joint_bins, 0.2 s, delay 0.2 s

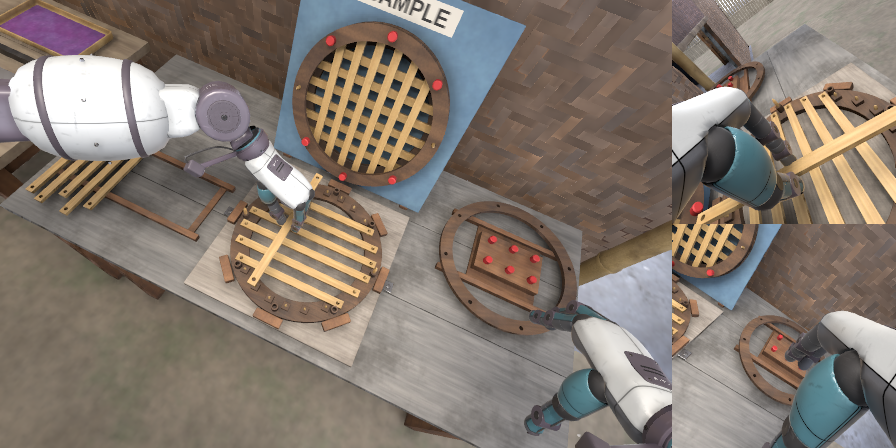R joints 137 85 -68 133 85 -89 48, 554 -359 277, 0 0 -100, 100 0 0, 119, tips 21 -14 152, 30 130 154, 6 130 155. L joints 140 49 -106 104 129 -53 -50, 700 86 103, 0 -8 -100, 2 100 -8, 0, tips 29 -46 154, 32 -78 158, 7 -50 81. Torso joints 281. Base. Camera 386 -57 729, 48 7 -87, 37 -92 13

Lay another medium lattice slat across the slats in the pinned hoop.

129 128 126 128 128 129 128 255 128 128 128 128 128 128 128 128 128 124 114 128 125 122 137 138 0 128 128 128 128 128 128 128 128 128 129 128 128 128
